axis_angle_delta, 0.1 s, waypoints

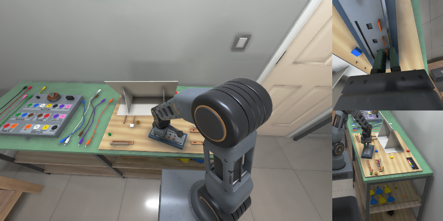R 349 201 61, 0 -1 -100, -94 33 0, 13. Base. Head 2 50. Camera 17 169 661, 64 2 -77, 4 -100 0

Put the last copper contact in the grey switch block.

position: 0.0 0.0 1.0; rotation: 0.67 0.42 0.61 0.4
base: 0.1 0.0 0.0
head: -0.2 -0.4
